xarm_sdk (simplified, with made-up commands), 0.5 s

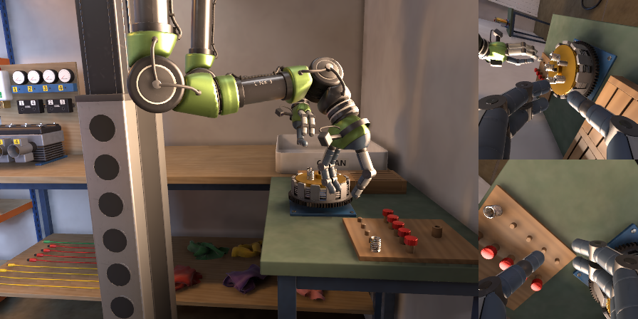R 424 -142 951, -2 1 -100, -76 65 2, 32, tips 0 -25 146, 12 24 147, -12 24 147. L 361 174 1016, 9 -87 -48, -20 46 -87, 20, tips 0 19 146, 12 -18 146, -12 -18 147. Base. Camera 296 -873 1167, -13 97 -20, 99 12 -3
right.set_servo_cartesian([423.8, -141.8, 951.4, 178.6, -0.1, -130.8])
right.set_gripper_position(215)
right.move_thumb(0.0, -24.9, 145.7)
right.move_index(11.5, 24.0, 146.8)
right.move_middle(-11.5, 24.1, 146.8)
left.set_servo_cartesian([360.8, 174.1, 1015.6, -119.0, -7.7, -169.8])
left.set_gripper_position(136)
left.move_thumb(0.0, 19.3, 145.7)
left.move_index(11.5, -17.6, 146.2)
left.move_middle(-11.5, -18.1, 146.6)
base.move(0.0, 0.0, 0.0)

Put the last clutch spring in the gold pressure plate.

right.set_servo_cartesian([463.2, -243.9, 913.5, 179.8, 0.2, -129.6])
right.move_thumb(0.0, -25.0, 145.7)
right.move_index(11.5, 23.6, 146.7)
right.move_middle(-11.5, 23.4, 146.7)
left.set_servo_cartesian([360.9, 174.1, 1015.5, -119.0, -7.7, -169.8])
left.set_gripper_position(138)
left.move_thumb(0.0, 19.6, 145.8)
left.move_index(11.5, -17.2, 146.1)
left.move_middle(-11.5, -18.5, 146.7)
